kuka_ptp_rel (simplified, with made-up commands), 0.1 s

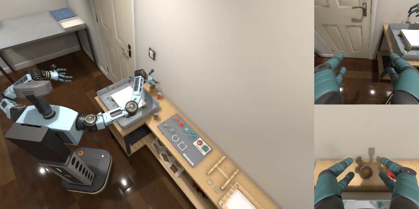R joints 85 61 -69 66 -129 76 -42, 629 -573 135, 46 -46 -76, -70 -71 0, 59, tips 19 -38 131, 19 38 131, -19 37 131, -19 -37 131. L joints 51 63 -32 128 -105 60 -75, 509 138 197, 64 -57 -52, -67 -75 0, 100, tips 19 58 131, 19 -58 131, -19 -58 131, -19 58 131. Torso joints 603. Base. Camera -420 -643 1174, 61 0 -79, 11 -99 8

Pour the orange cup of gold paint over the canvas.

R: PTP_REL {A1 -1.10, A2 0.20, A3 -0.22, A4 0.27, A5 -0.15, A6 -1.02, A7 0.77}
R: GRIP(59.9)
L: GRIP(100.0)
